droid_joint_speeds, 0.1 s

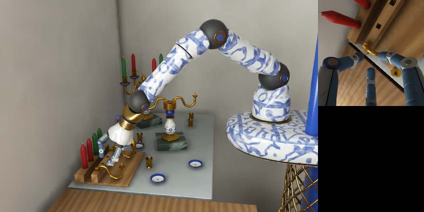R joints -39 53 -11 83 -23 20 -127, 648 290 900, 51 1 -86, -86 -2 -51, 31, tips 0 -23 147, 21 12 147, -20 11 147. Torso joints 587. Base. Camera 258 1178 1395, 21 -93 -30, -98 -21 -3

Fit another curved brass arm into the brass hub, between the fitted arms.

[0.08, 0.10, 0.03, -0.08, -0.01, -0.04, -0.04, 0.79, 0.000, 0.000, 0.000, 0.000, 0.000, 0.000, 0.000, 0.000, 0.000, -0.001, 0.000, 0.000, 0.00]
